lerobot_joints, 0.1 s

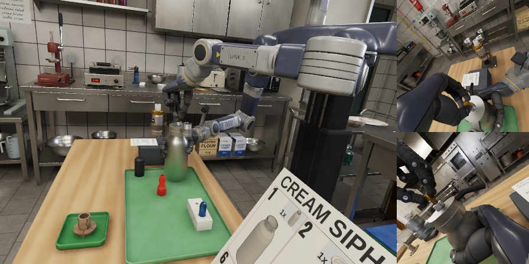R joints 87 19 -120 99 33 -7 67, 483 20 957, 28 94 -18, 96 -28 2, 62, tips 16 12 124, 21 93 126, 5 84 125, -12 88 121, -27 97 106. L joints 35 94 -88 96 98 -50 0, 480 -1 1073, -2 -10 -99, -48 87 -8, 2, tips 15 -36 124, 25 -56 126, 6 -51 124, -10 -43 56, -22 -42 51. Torso joints 623. Base. Camera 664 758 1266, -30 -90 -30, -95 29 9
{"right_j1.pos": 86.9, "right_j2.pos": 19.3, "right_j3.pos": -119.9, "right_j4.pos": 99.1, "right_j5.pos": 32.6, "right_j6.pos": -6.9, "right_j7.pos": 66.5, "right_grip.pos": 64, "right_thumb_x.pos": 16.0, "right_thumb_y.pos": 11.7, "right_thumb_z.pos": 124.1, "right_index_x.pos": 20.6, "right_index_y.pos": 93.0, "right_index_z.pos": 125.7, "right_middle_x.pos": 4.8, "right_middle_y.pos": 83.6, "right_middle_z.pos": 124.5, "right_ring_x.pos": -12.0, "right_ring_y.pos": 88.3, "right_ring_z.pos": 121.4, "right_little_x.pos": -27.4, "right_little_y.pos": 97.2, "right_little_z.pos": 106.1, "left_j1.pos": 35.1, "left_j2.pos": 94.3, "left_j3.pos": -88.1, "left_j4.pos": 96.4, "left_j5.pos": 97.9, "left_j6.pos": -49.7, "left_j7.pos": 0.3, "left_grip.pos": 3, "left_thumb_x.pos": 14.7, "left_thumb_y.pos": -36.1, "left_thumb_z.pos": 123.6, "left_index_x.pos": 24.9, "left_index_y.pos": -56.5, "left_index_z.pos": 125.6, "left_middle_x.pos": 5.5, "left_middle_y.pos": -50.6, "left_middle_z.pos": 124.4, "left_ring_x.pos": -10.0, "left_ring_y.pos": -43.4, "left_ring_z.pos": 55.7, "left_little_x.pos": -22.0, "left_little_y.pos": -41.6, "left_little_z.pos": 50.7, "t1.pos": 622.5, "forward.pos": 0.0, "left.pos": 0.0, "turn_left.pos": 0.0}

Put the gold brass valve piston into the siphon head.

{"right_j1.pos": 86.8, "right_j2.pos": 19.2, "right_j3.pos": -120.0, "right_j4.pos": 98.9, "right_j5.pos": 33.2, "right_j6.pos": -7.2, "right_j7.pos": 67.1, "right_grip.pos": 49, "right_thumb_x.pos": 14.6, "right_thumb_y.pos": 35.0, "right_thumb_z.pos": 122.2, "right_index_x.pos": 19.5, "right_index_y.pos": 84.4, "right_index_z.pos": 126.9, "right_middle_x.pos": 4.7, "right_middle_y.pos": 82.4, "right_middle_z.pos": 124.3, "right_ring_x.pos": -11.9, "right_ring_y.pos": 88.0, "right_ring_z.pos": 121.4, "right_little_x.pos": -26.0, "right_little_y.pos": 88.6, "right_little_z.pos": 109.4, "left_j1.pos": 35.2, "left_j2.pos": 93.1, "left_j3.pos": -89.2, "left_j4.pos": 96.5, "left_j5.pos": 96.6, "left_j6.pos": -48.9, "left_j7.pos": 0.1, "left_grip.pos": 0, "left_thumb_x.pos": 17.7, "left_thumb_y.pos": -45.0, "left_thumb_z.pos": 121.6, "left_index_x.pos": 21.9, "left_index_y.pos": -48.5, "left_index_z.pos": 122.6, "left_middle_x.pos": 5.5, "left_middle_y.pos": -49.6, "left_middle_z.pos": 124.4, "left_ring_x.pos": -10.1, "left_ring_y.pos": -43.7, "left_ring_z.pos": 55.6, "left_little_x.pos": -21.3, "left_little_y.pos": -41.8, "left_little_z.pos": 51.4, "t1.pos": 622.4, "forward.pos": 0.0, "left.pos": 0.0, "turn_left.pos": 0.0}
